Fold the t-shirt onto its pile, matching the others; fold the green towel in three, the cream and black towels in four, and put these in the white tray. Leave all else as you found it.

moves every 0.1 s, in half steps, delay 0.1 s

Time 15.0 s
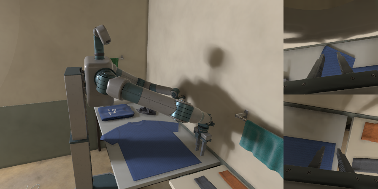C521 R604709512500600501534501406046e550603457 L588710635516599506534500406046e498634663

hold
hold
R498502500 L498502500
R498508500 L498508500
R496522503 L498520500
R496534503498500500500 L500532500500500498500
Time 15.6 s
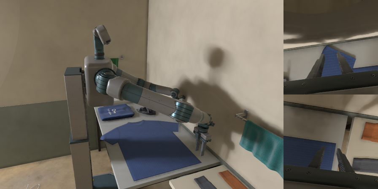C521 R604710512500600501534500406046e550603458 L588711636516599506534500406046e498634663

R497548505 L500546500
R495556507 L500556500
R495556507 L500556500
R497550505 L500550500
R496538503 L500536500e508506480
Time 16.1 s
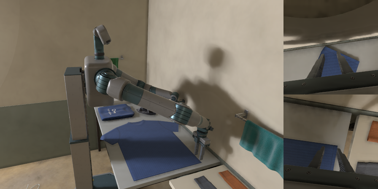C521 R603720513500600500533500406046e550609462 L588720636516599506534500406046e498638660

R498524502500500500500 L498524500
R496512501 L498512500
hold
hold
hold
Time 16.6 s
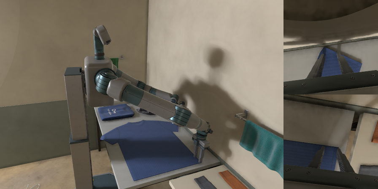C521 R603725513500600500533500406046e550612464 L589725636516598506534500406046e498639658

R498498500
R498500500 L498500500
R498504500 L498502500
R496506501 L498504500
R496506501 L498504500
R498506500
R498506500 L498502500
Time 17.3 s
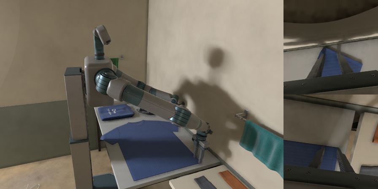C521 R603726513500600500533500406046e549613464 L589726636516598506534500406046e498639657

R498506500
R498506500500500500497 L498502500
R498506500500500500509
R496504501 L500504500
hold
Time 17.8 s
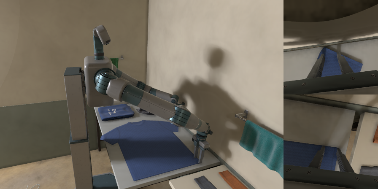C521 R603727513500600500533500406045e549614465 L589726636517598506534500406046e498639657

hold
hold
R496504501500500500490 L498504500500500500490
R498504500500500500490 L498504500500500498490
R498504500500500500505
